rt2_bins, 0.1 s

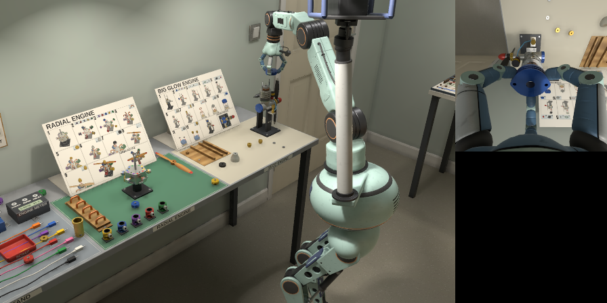R 429 -403 1115, 1 -1 -100, 75 67 0, 50, tips 0 -34 139, 28 17 136, -28 16 135. Base. Camera -341 1642 1871, 38 -79 -48, -90 -44 2

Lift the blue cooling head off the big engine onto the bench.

0 111 132 126 128 128 128 191 128 128 128 129 127 129 128 128 129 128 128 128
